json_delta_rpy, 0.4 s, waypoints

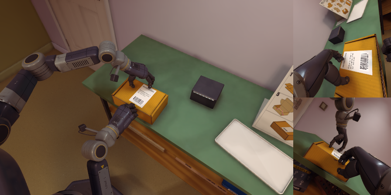R 469 -40 896, 65 7 -76, 75 8 65, 16, tips 14 30 125, 24 62 125, 6 62 125, -10 41 66, -22 39 59. L 614 10 908, 7 1 -100, -61 79 -3, 61, tips 15 -9 124, 23 -85 125, 6 -86 125, -10 -40 66, -21 -40 59. Base. Camera 174 -383 1598, 46 38 -80, 60 -80 -3

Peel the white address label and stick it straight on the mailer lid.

{"right": {"position": {"x": 10.2, "y": -1.1, "z": -25.4}, "rotation": {"roll": -0.5, "pitch": 2.7, "yaw": 0.0}, "grip": 0.16, "thumb": {"thumb_x": 0.3, "thumb_y": 0.8, "thumb_z": -0.1}, "index": {"index_x": 0.3, "index_y": 0.4, "index_z": 0.7}, "middle": {"middle_x": 0.0, "middle_y": -0.6, "middle_z": -0.8}, "ring": {"ring_x": 0.0, "ring_y": 0.0, "ring_z": 0.2}, "little": {"little_x": 0.7, "little_y": 0.0, "little_z": -0.7}}, "left": {"position": {"x": -10.9, "y": -4.1, "z": -3.1}, "rotation": {"roll": 3.6, "pitch": 2.1, "yaw": 0.5}, "thumb": {"thumb_x": -1.9, "thumb_y": -0.4, "thumb_z": 0.1}, "index": {"index_x": 0.9, "index_y": -1.7, "index_z": 0.0}, "middle": {"middle_x": 0.1, "middle_y": 0.5, "middle_z": 0.3}, "ring": {"ring_x": -0.1, "ring_y": 0.1, "ring_z": 0.0}, "little": {"little_x": -0.6, "little_y": -0.1, "little_z": -0.6}}, "base": {"forward": 0.1, "left": -0.1, "turn_left": 0.0}}
